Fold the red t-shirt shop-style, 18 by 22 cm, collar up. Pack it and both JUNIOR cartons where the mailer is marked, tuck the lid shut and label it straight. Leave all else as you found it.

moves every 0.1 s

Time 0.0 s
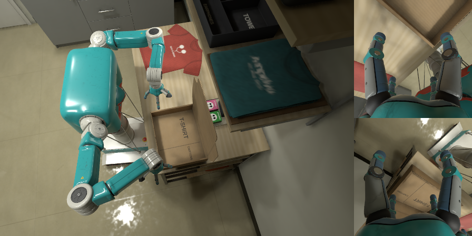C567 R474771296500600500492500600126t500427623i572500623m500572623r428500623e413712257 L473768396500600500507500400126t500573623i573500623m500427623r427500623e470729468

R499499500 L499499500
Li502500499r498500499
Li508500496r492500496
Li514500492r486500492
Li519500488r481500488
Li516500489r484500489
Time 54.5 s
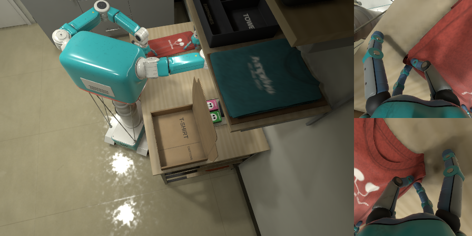C567 R535804523495599517528517405001t500494624i575500622m500509623r415500617e544741443 L447805497500600500472500596000t500503624i576500622m500489624r424500622e385738534

L500499498
hold
R500498499
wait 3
Rt500522484i501500500m500469476 Lt500478483i501500499m500532475r499500499
R500499498t500506493i508500496m500486489r496500497 L500499498t500494493i508500496m500516488r492500496
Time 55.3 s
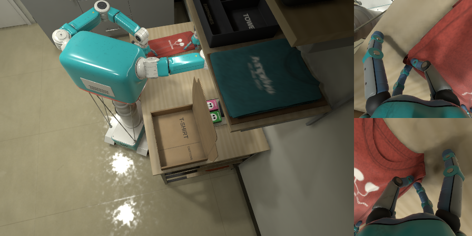C567 R536804523495599516528517405001t500494624i575500622m500509623r415500617e544741442 L447805497500600500472500596000t500503624i575500622m500489624r424500622e385738534

R501499497t500483500i514500492m500511499r492500494 L500499497t500519501i517500490m500490498r483500490
R501498496t500474500i512500493m500525500 L500499496t500528500m500476499
R501498496t500474500i511500493m500529501r494500495 L500498496t500527500i514500490m500472501r486500490
R501498496t500482499i510500493m500522501r495500496 L500498496t500520499i507500495m500479502r494500495
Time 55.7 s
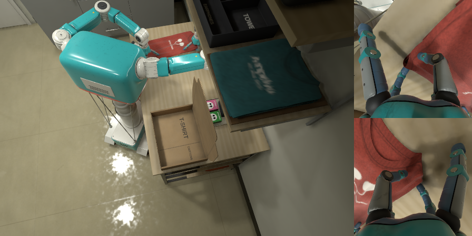C567 R536804522495599517527517405039t500472623i589500615m500525623r408500612e544741441 L447805496500600500472500596038t500526624i592500613m500474623r408500613e386738533

R500499497t500493499i508500494m500510500 L500498496t500509499i505500496m500491500r496500496
R500499497t500498500m500502500 L501499496t500503500m500498500r498500498
R500498497r497500497 L501499496r498500498
R500498496t500501501 L501498497
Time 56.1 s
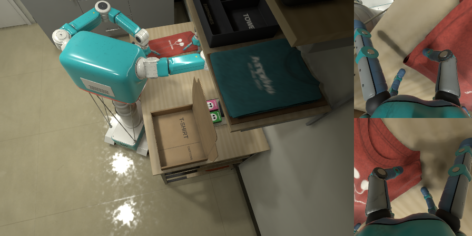C567 R537804521495599517528517405056t500465623i596500609m500535623r405500610e544740440 L447805494500600500472500596055t500534623i596500609m500466623r405500609e387738533

R500498496 L500498497
R501498497r497500497 L500498497
R501498498 L501498497
R500498498r497500497 L501498497
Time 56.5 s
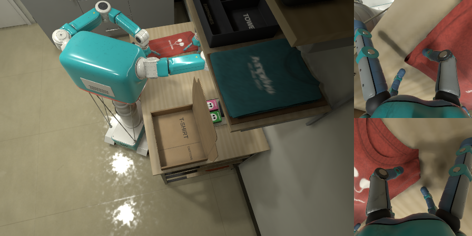C567 R537804520495599517527517405055t500466623i596500609m500534623r406500610e545740439 L448804493500600500472500596055t500534623i595500609m500466623r404500608e387738532

R500498497r497500497 L501498498
R500497497 L501498498
R499496498 L501497498
R499495498 L500495499
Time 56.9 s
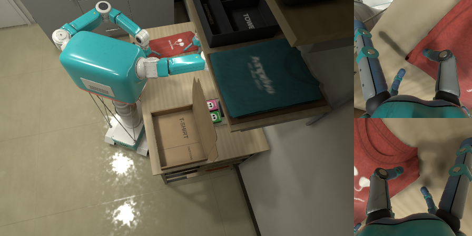C567 R537803519495599517527517405055t500466623i596500609m500534623r406500610e545739438 L448804492500600500472500596055t500534623i595500609m500466623r404500608e388738532

R499493498 L500492499
R499490498 L501490499
R499488499499500500500 L501489499
R499487499498500499500 L501488501
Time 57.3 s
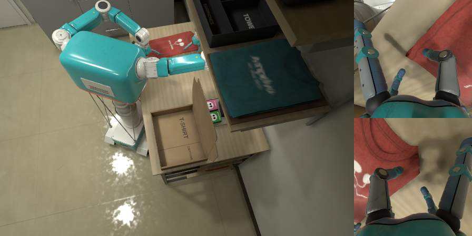C567 R537800518495599516528517405055t500466623i596500609m500534623r406500610e545738438 L449800492500600500472500596055t500534623i595500609m500466623r404500608e388736532

R498486501496500499500 L501486503
R497484502495500499500 L500484506
R495482503494500498500 L499483509
R494481503494500498500 L499481511
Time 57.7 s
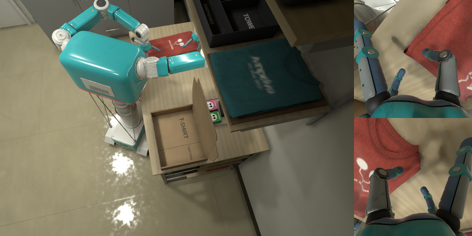C567 R535794519497600509528509404055t500466623i596500609m500534623r406500610e544736442 L449794495500600500472500596055t500534623i595500609m500466623r404500608e387732533

R495479504494500498500 L500479513
R495478505495500498500 L499479513
R495483504496500499500 L499483511
R497489502 L499489507
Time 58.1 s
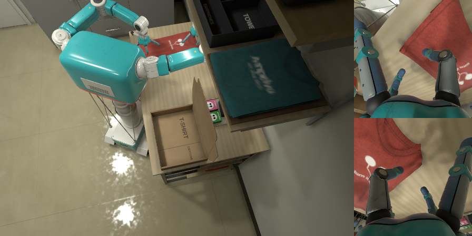C567 R533786521500600501528501404055t500466623i596500609m500534623r406500610e542734448 L449786500500600500472500596055t500534623i595500609m500466623r404500608e384728534

R499494500499500500500 L500494502
L500497500
hold
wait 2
R498499498 L500499502500501500500
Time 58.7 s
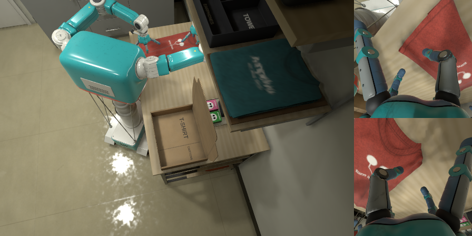C567 R533784521500600500528500404055t500466623i596500609m500534623r406500610e542733449 L449785501500600500472500596055t500534623i595500609m500466623r404500608e384727535

R497498497500502500500 L500498505500502500500
R495497496500505500500 L500498509500504500500
R492497494500507500500 L501497514500507500500
R489497492500509500500 L502497519500509500500
